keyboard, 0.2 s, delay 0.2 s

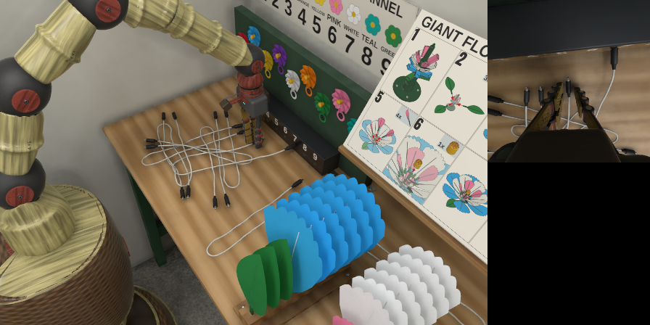R 1 898 997, 4 100 2, 49 0 -87, 24. Camera 919, -3 71 71, 100 4 0

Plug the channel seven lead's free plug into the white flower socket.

> x24
